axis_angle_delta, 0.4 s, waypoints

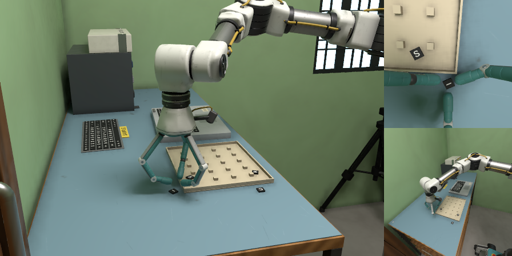R 679 -16 3, 0 0 -100, 43 90 0, 24, tips 0 -19 167, 16 9 167, -16 9 167. Base. Camera 796 733 415, -19 -93 -33, -98 20 0

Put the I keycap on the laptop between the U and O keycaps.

position: 0.9 0.1 -1.8; rotation: 0.02 0.10 -0.99 1.8; gripper: 2.4; thumb: 0.0 0.0 0.0; index: 0.0 0.0 0.0; middle: 0.1 0.0 0.0
base: 0.0 0.0 0.0
